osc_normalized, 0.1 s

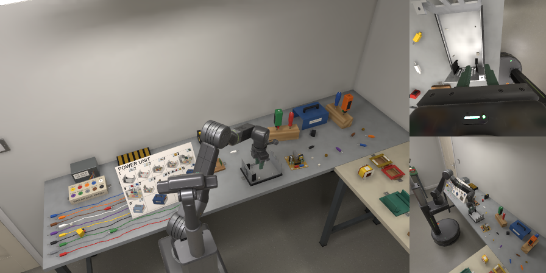R 344 -512 131, 0 0 -100, -100 0 0, 32. Base. Camera -730 90 1470, 71 -20 -67, -34 -94 -8

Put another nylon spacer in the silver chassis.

[0.007, 0.110, 0.023, 0.000, 0.000, 0.000, 0.42, 0.000, 0.000, 0.000]
